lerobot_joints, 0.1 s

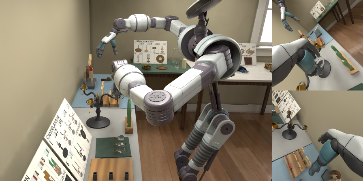R joints -14 98 32 105 107 -54 -16, 623 -489 1171, -1 0 -100, 85 53 -1, 119, tips 21 -14 152, 30 130 154, 6 130 154. L joints 85 44 -76 121 80 -55 -21, 555 -26 1034, 18 -7 -98, 2 100 -6, 50, tips 21 -20 153, 34 -90 155, 9 -91 154. Torso joints 524. Base. Camera 564 1438 1653, -8 -92 -37, -100 7 4
{"right_j1.pos": -14.4, "right_j2.pos": 98.3, "right_j3.pos": 32.0, "right_j4.pos": 105.1, "right_j5.pos": 107.1, "right_j6.pos": -53.6, "right_j7.pos": -16.0, "right_grip.pos": 100, "right_thumb_x.pos": 21.3, "right_thumb_y.pos": -13.6, "right_thumb_z.pos": 151.9, "right_index_x.pos": 29.9, "right_index_y.pos": 129.7, "right_index_z.pos": 153.6, "right_middle_x.pos": 5.8, "right_middle_y.pos": 130.3, "right_middle_z.pos": 154.5, "left_j1.pos": 84.7, "left_j2.pos": 43.7, "left_j3.pos": -76.1, "left_j4.pos": 120.6, "left_j5.pos": 79.5, "left_j6.pos": -54.9, "left_j7.pos": -21.3, "left_grip.pos": 42, "left_thumb_x.pos": 21.2, "left_thumb_y.pos": -20.3, "left_thumb_z.pos": 153.1, "left_index_x.pos": 33.5, "left_index_y.pos": -90.2, "left_index_z.pos": 154.7, "left_middle_x.pos": 9.0, "left_middle_y.pos": -90.7, "left_middle_z.pos": 154.0, "t1.pos": 524.0, "forward.pos": 0.0, "left.pos": 0.0, "turn_left.pos": 0.0}

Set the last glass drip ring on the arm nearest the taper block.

{"right_j1.pos": -14.2, "right_j2.pos": 98.2, "right_j3.pos": 32.2, "right_j4.pos": 105.0, "right_j5.pos": 107.1, "right_j6.pos": -53.7, "right_j7.pos": -16.1, "right_grip.pos": 100, "right_thumb_x.pos": 21.2, "right_thumb_y.pos": -13.5, "right_thumb_z.pos": 151.9, "right_index_x.pos": 30.0, "right_index_y.pos": 129.5, "right_index_z.pos": 153.6, "right_middle_x.pos": 5.7, "right_middle_y.pos": 130.2, "right_middle_z.pos": 154.5, "left_j1.pos": 88.1, "left_j2.pos": 37.1, "left_j3.pos": -76.1, "left_j4.pos": 118.9, "left_j5.pos": 83.5, "left_j6.pos": -57.9, "left_j7.pos": -26.7, "left_grip.pos": 30, "left_thumb_x.pos": 22.4, "left_thumb_y.pos": -35.4, "left_thumb_z.pos": 151.1, "left_index_x.pos": 32.6, "left_index_y.pos": -82.7, "left_index_z.pos": 153.5, "left_middle_x.pos": 8.9, "left_middle_y.pos": -84.6, "left_middle_z.pos": 152.3, "t1.pos": 523.2, "forward.pos": 0.0, "left.pos": -0.1, "turn_left.pos": 0.0}
